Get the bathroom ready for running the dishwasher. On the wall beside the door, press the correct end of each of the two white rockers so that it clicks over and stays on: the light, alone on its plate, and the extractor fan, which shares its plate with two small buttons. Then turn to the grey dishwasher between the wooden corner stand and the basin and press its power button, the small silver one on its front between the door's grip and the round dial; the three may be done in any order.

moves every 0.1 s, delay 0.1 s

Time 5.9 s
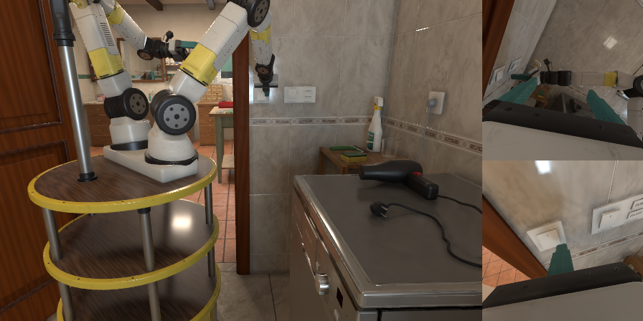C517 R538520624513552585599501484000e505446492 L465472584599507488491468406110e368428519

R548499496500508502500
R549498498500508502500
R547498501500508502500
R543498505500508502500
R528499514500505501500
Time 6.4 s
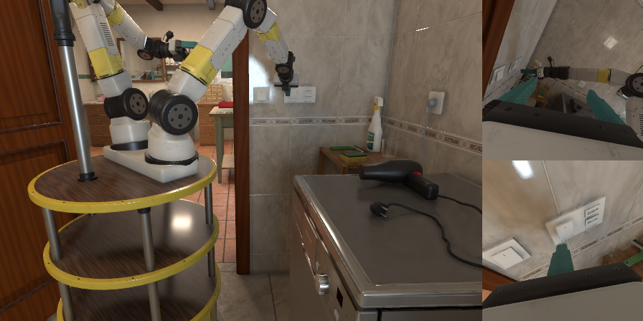C517 R564520625523553582595505470000e503448502 L465472584599507488491468406110e368428519

R513499521501503500500
R504499520
R500499514
R499498511
R499499508
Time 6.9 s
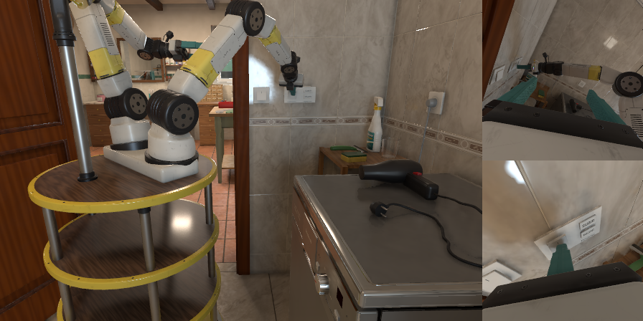C517 R568520634525552581594506468000e503452512 L465472584599507488491468406110e368428519

R499499504
R499500501
R499499500500500500500
hold
hold
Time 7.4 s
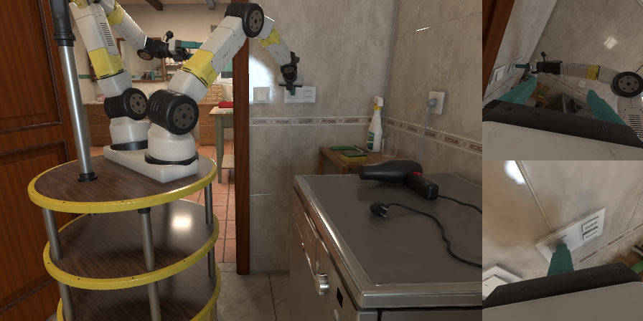C517 R568520636525553581594506468000e502452513 L465472584599507488491468406110e368428519

hold
hold
hold
hold
hold
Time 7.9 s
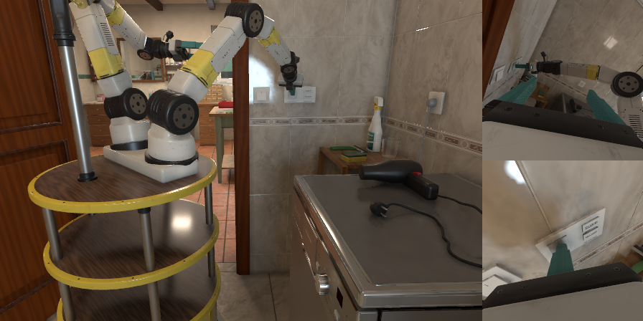C517 R568520636525553581594506468000e502452514 L465472584599507488491468406110e368428519

hold
hold
hold
hold
hold
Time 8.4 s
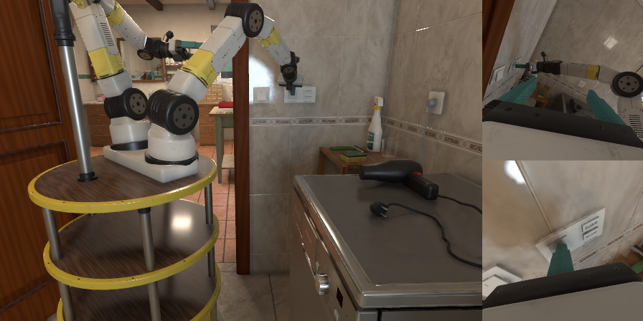C517 R568520636525553581594506468000e502452514 L465472584599507488491468406110e368428519

hold
hold
hold
hold
hold
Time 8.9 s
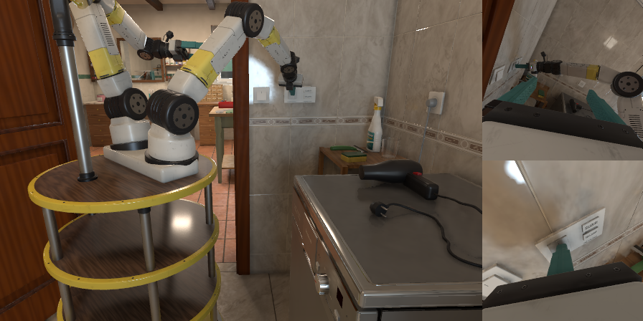C517 R568520636525553581594506468000e502452514 L465472584599507488491468406110e368428519

hold
hold
hold
hold
hold
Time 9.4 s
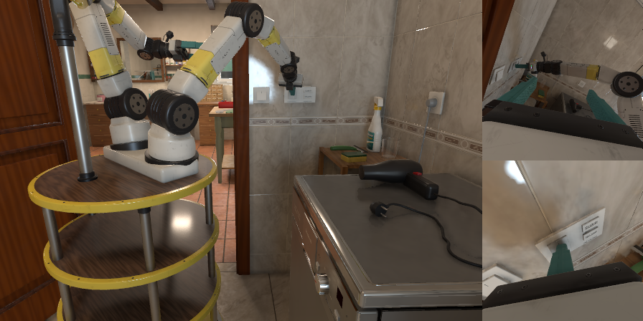C517 R568520636525553581594506467000e502452514 L465472584599507488491468406110e368428519

hold
hold
hold
hold
R499499490
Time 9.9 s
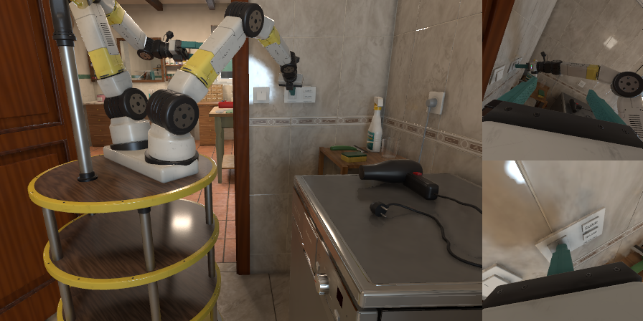C517 R568520636525553581594506467000e502452514 L465472584599507488491468406110e368428519

R499499479
R500501465499500500500
R499504455497499500500
R497506448496499500500
R495510446494498501500
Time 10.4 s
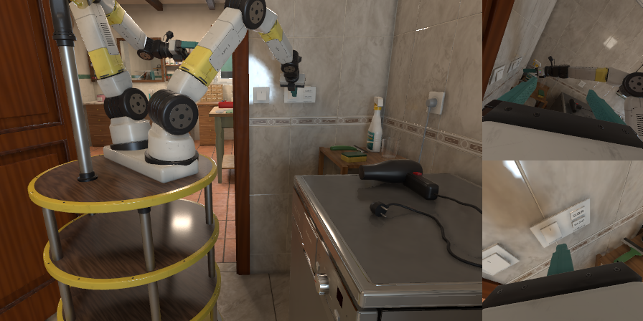C517 R567521616525555580595504468000e502446498 L465472584599507488491468406110e368428519

R494513445492498501500
R492516446490497501500
R492517446489497501500
R492517445488497500500
R492517445488497500500
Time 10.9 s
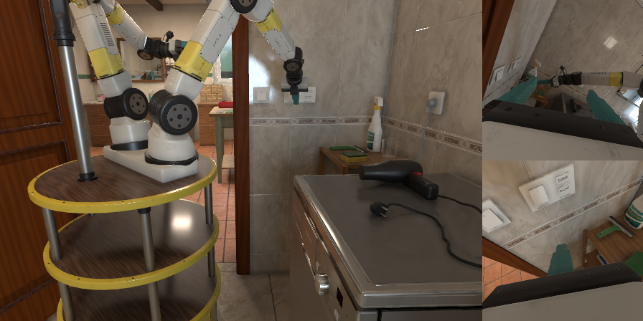C517 R563530587521569570596499472000e494438487 L465472584599507488491468406110e368428519

R492516445489497501500
R492516445489498501500
R491516445489498501500
R490516445490499501500
R490515445491500501500
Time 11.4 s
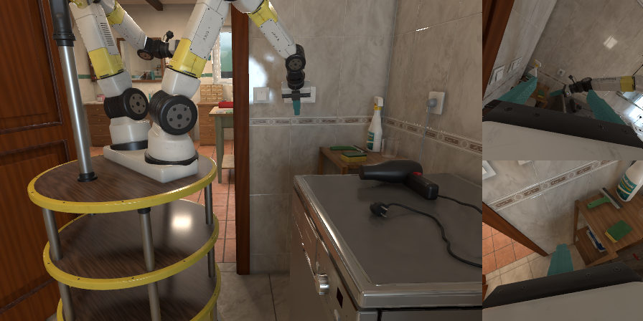C517 R559538557518581556597495476000e486433479 L465472584599507488491468406110e368428519

R489515446492500501500
R489514446493501501500
R488513446493502501500
R488513446494502502500
R487513447495502502500
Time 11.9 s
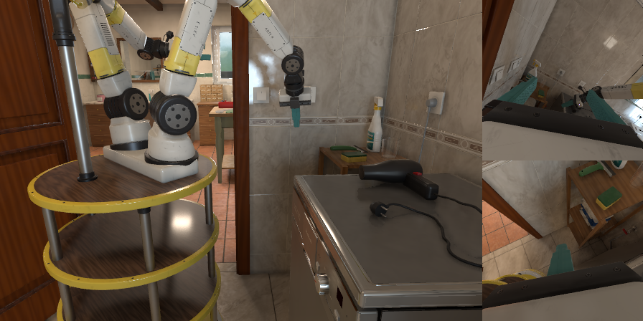C517 R553546527517587546597494475000e479430471 L465472584599507488491468406110e368428519

R487512447495503501500
R486511448496504501500
R485512448496505501500
R485512448497505501500
R484511448498505501500
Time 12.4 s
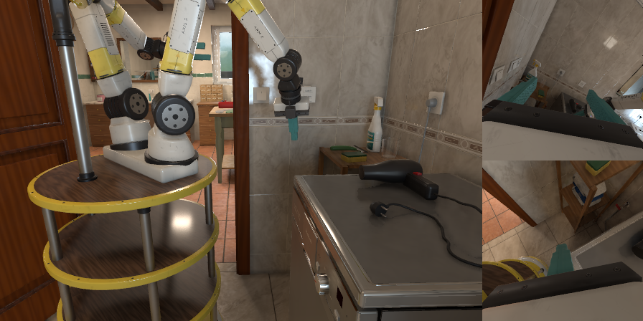C517 R545553498519590538594494468000e472428464 L465472584599507488491468406110e368428519

R484510449498506501500
R484510449499506501500
R484510449499507501500
R483511449499507502500
R483511449499507501500
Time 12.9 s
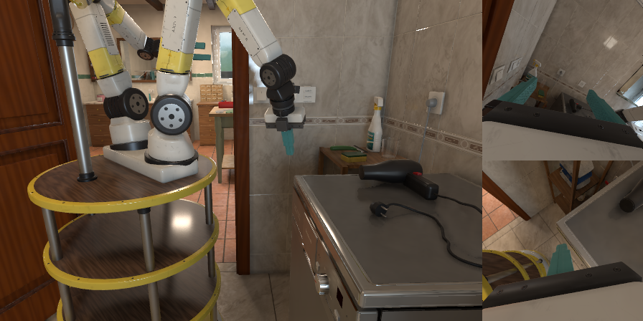C517 R536559470522591534590495456000e468428459 L465472584599507488491468406110e368428519

R484512449499507501500
R485514449499508500500
R485516450500510499500
R486518451502511499500
R488521452502512498500e528513481
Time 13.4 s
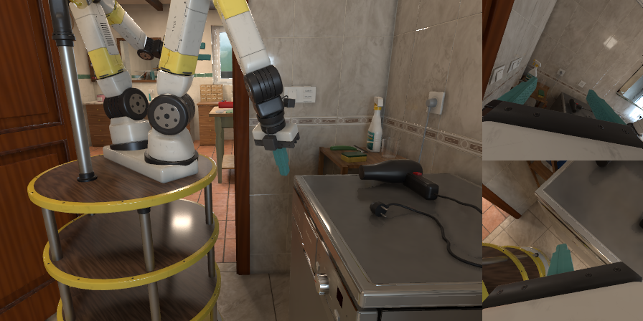C517 R528567442528591531581495441000e477431455 L465472584599507488491468406110e368428520

R489524455503514496500
R490526458504516495500
R493527464505517494500
R496527470505517494500
R498527475505516493500
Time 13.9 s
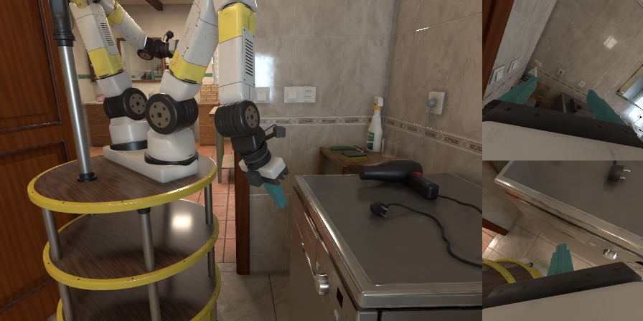C517 R524582421545585528559495420000e494444438 L465472584599507488491468406110e368428520

R499526479505516492500
R500526484505516492500
R501525487506516492500
R502525489506516492500
R502525491506516492500
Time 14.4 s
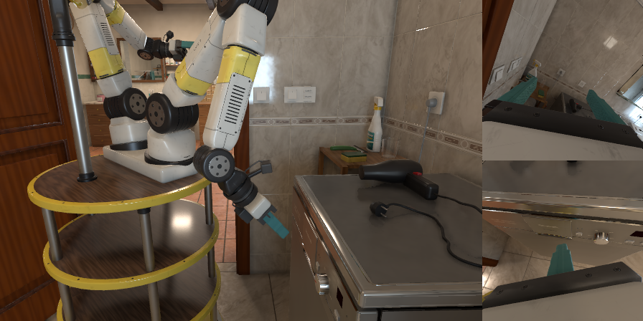C517 R525597412564574520532498405000e503464418 L465472584599507488491468406110e368428520

R503524493506515492500
R502522493505514492500
R501517494504511494500
R500511496503507496500
R500505499501504498500
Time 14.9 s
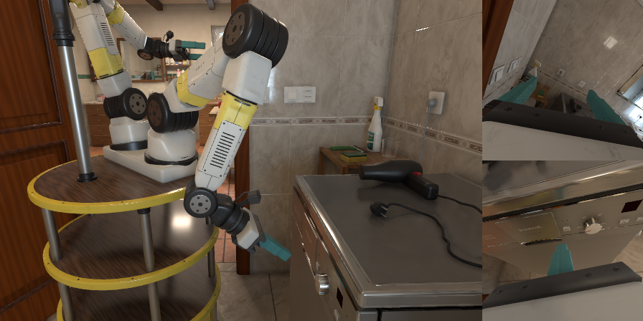C517 R526608408576564510510504401000e505482405 L465472584599507488491468406110e368428520

R499501500
hold
hold
hold
hold
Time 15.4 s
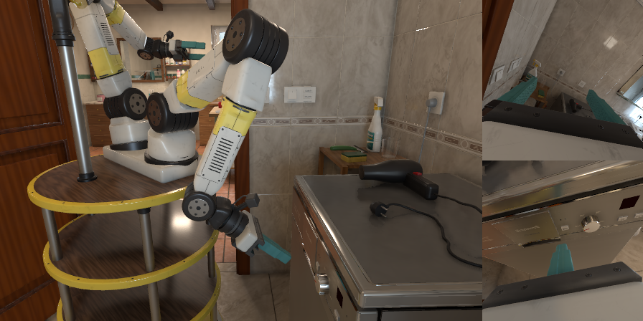C517 R526608408576564509508504400000e505483405 L465472584599507488491468406110e368428520

R499499501
hold
R499498501
hold
hold
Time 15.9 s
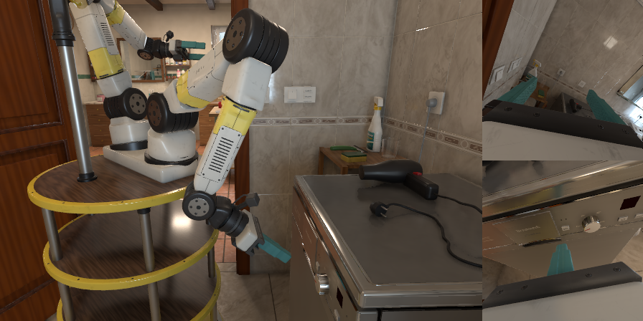C517 R527608409576564509508504400000e505482405 L465472584599507488491468406110e368428520

R499500500
hold
hold
hold
hold
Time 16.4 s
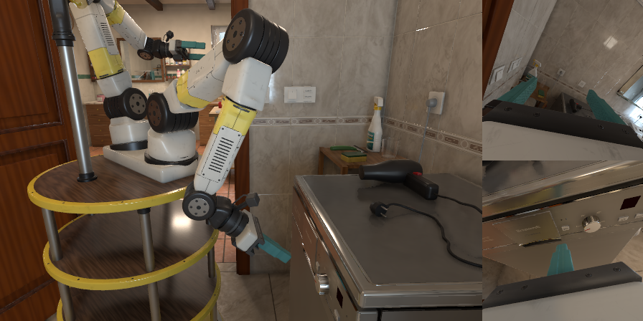C517 R527608409576564509508504400000e505483405 L465472584599507488491468406110e368428520

hold
hold
hold
hold
hold
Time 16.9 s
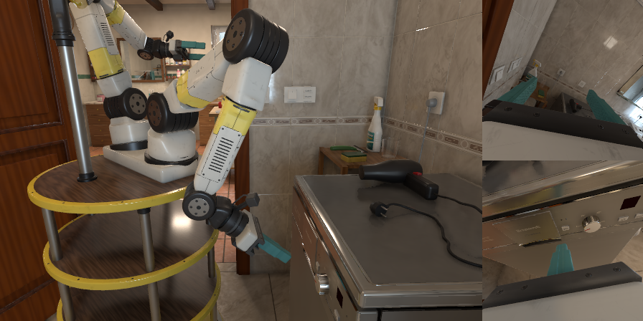C517 R527608409576564509508504400000e505483405 L465472584599507488491468406110e368428520

hold
hold
hold
hold
hold
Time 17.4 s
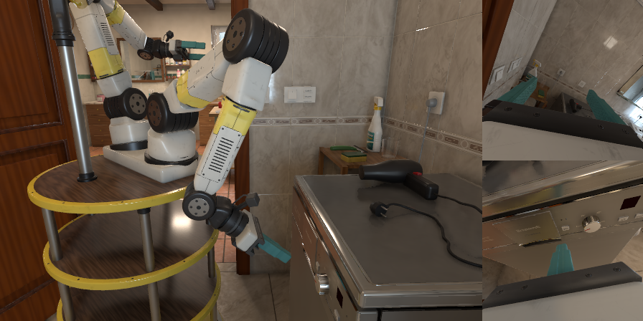C517 R527608409576564509508504400000e505483405 L465472584599507488491468406110e368428520

hold
hold
hold
hold
hold
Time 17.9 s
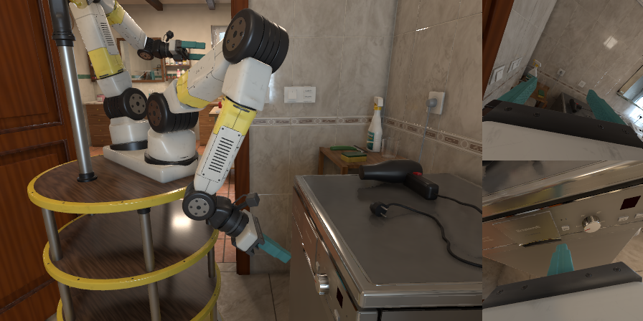C517 R527608409576564509508504400000e505483405 L465472584599507488491468406110e368428520

hold
hold
hold
hold
hold
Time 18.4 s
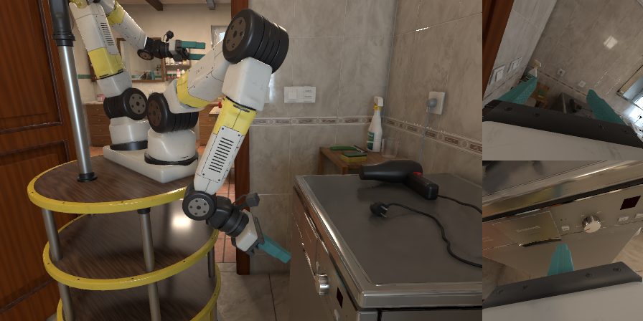C517 R527608409576564509508504400000e505483405 L465472584599507488491468406110e368428520

hold
hold
hold
hold
hold
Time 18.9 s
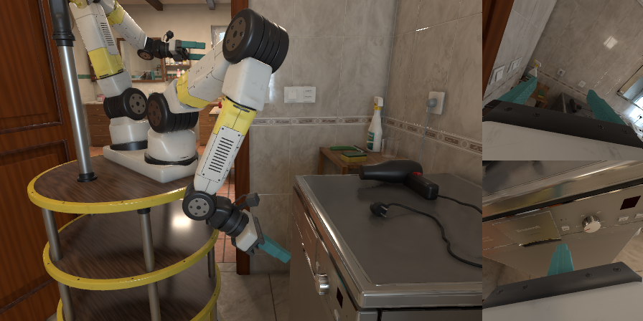C517 R527608409576564509508504400000e505483405 L465472584599507488491468406110e368428520

hold
hold
hold
hold
hold
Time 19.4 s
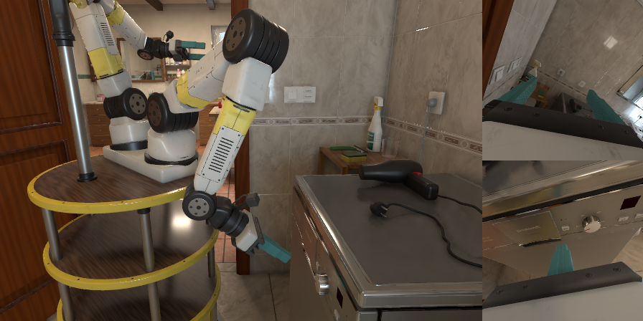C517 R527608409576564509508504400000e505483405 L465472584599507488491468406110e368428520

hold
hold
hold
hold
hold
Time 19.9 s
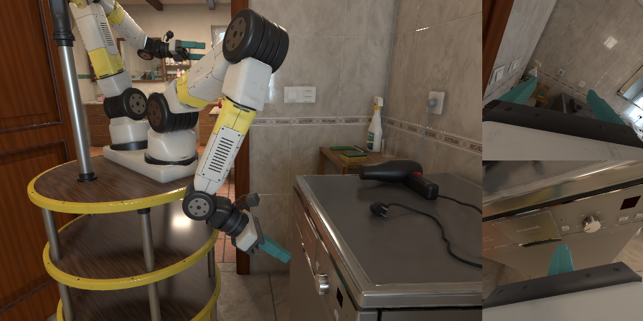C517 R527608409576564509508504400000e505483405 L465472584599507488491468406110e368428520

hold
hold
hold
hold
R507503499
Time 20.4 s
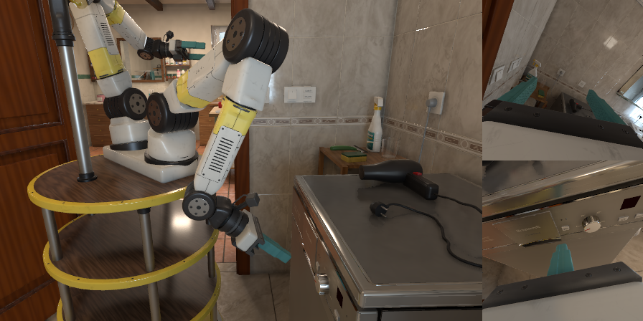C517 R527608409576564509508504400000e505483405 L465472584599507488491468406110e368428520

R516507498
R525511497
R529513496500500500500
R525510498
R517506499500500500500
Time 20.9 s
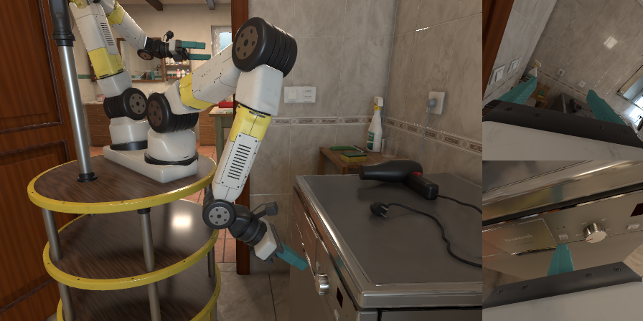C517 R540614407576564510509505401000e511486408 L466472584599507488491468406110e368428520

R512501499
R509499499
R505499499
hold
hold
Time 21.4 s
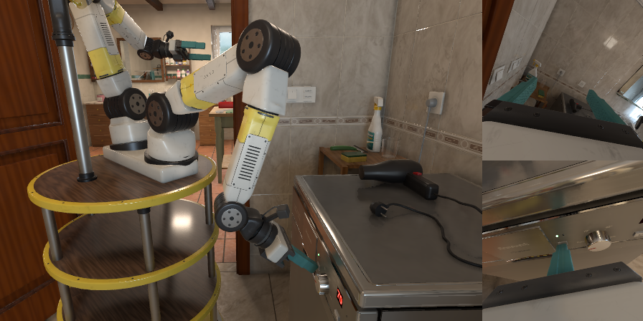C517 R543615407576564510509505401000e512486410 L465472584599507488491468406110e368428520

hold
hold
R496499499
R488499499500500499540
R476497500500500501540
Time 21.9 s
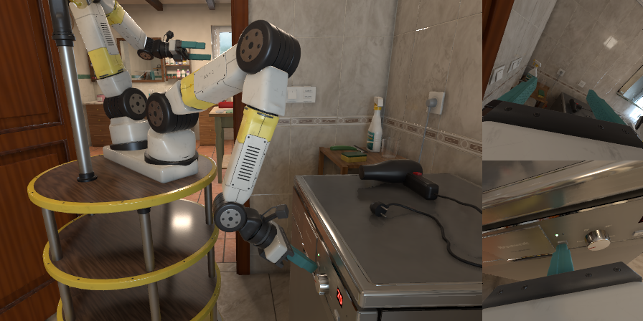C517 R541615407576564510509505401000e512487409 L466472584599507488491468406110e368428520

R467494500500500503540
R461490500500500506540
R458486500500500509540
R460485500500500510540
R465486500500500509540
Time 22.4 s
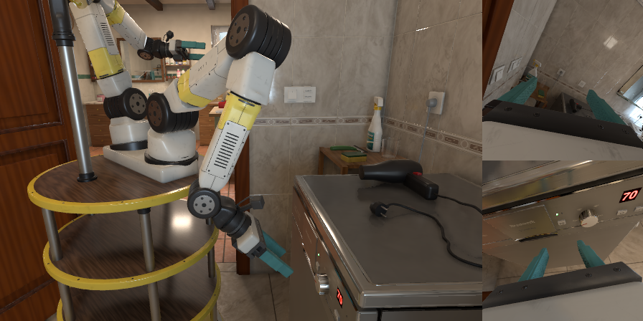C517 R521609407567573509508505400084e506478409 L465472584599507488491468406110e368428520

R474489500501500507526
R482493500501500505500
R491496500500499503500
R497498500
hold
